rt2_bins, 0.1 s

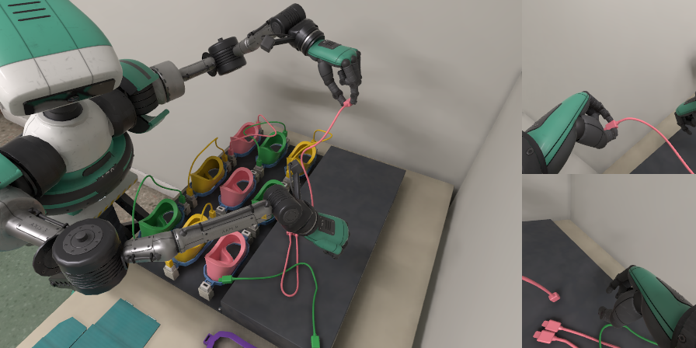R 669 109 74, -10 26 -96, 94 33 -1, 16, tips 15 25 124, 15 69 125, 7 44 74, -10 40 66, -22 39 60. L 625 284 340, 48 -14 -86, -83 25 -50, 3, tips 15 -34 125, 16 -60 125, 7 -45 63, -10 -43 56, -22 -42 51. Base. Camera 756 -406 740, -33 66 -67, 90 44 0

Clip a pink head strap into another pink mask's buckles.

0 126 134 121 128 128 128 210 128 128 128 128 128 128 128 128 128 128 128 128 128 128 128 128 129 127 128 128 128 255 128 128 128 128 128 128 128 128 128 128 128 128 128 128 128 128 128 128
